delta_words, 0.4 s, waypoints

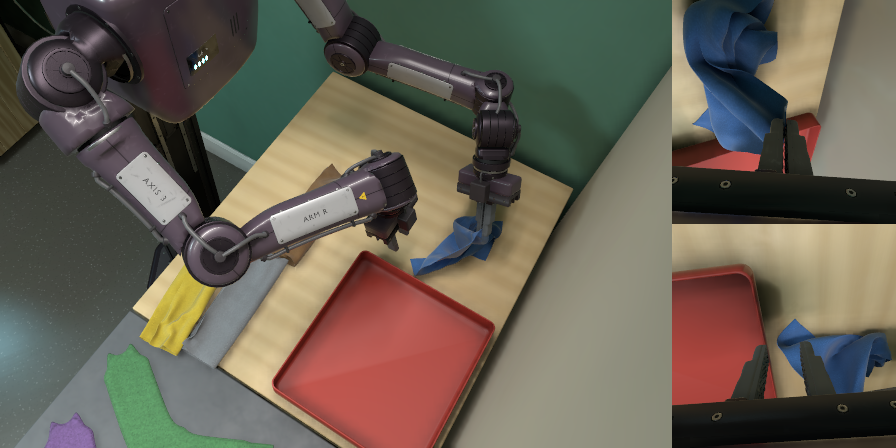R 144 1040 546, 24 97 -5, 54 -9 83, 30. L 317 1037 566, 4 84 -54, 74 -39 -55, 2. Base. Camera 1957, 2 88 48, 100 -2 0

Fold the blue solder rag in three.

R right 13 down 20 near 1 tipaway 4 cw 16 tipleft 3 L right 2 down 5 tipnear 2 cw 2 tipleft 4 close 2 B500500500
